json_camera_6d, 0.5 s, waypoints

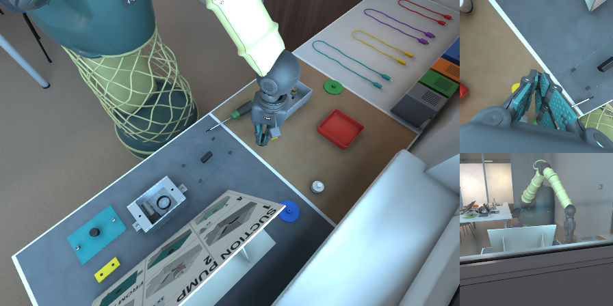R 96 -53 659, 1 46 89, -98 -19 10, 8. Camera 645, -1 -46 -89
{"arm": {"position": [0.096, -0.053, 0.659], "rotation": [-0.217, 0.868, -0.447, -0.976, -0.190, 0.105], "gripper": 0.008}}

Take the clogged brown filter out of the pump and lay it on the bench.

{"arm": {"position": [0.098, -0.037, 0.692], "rotation": [-0.218, 0.867, -0.447, -0.976, -0.189, 0.109], "gripper": 0.000}}
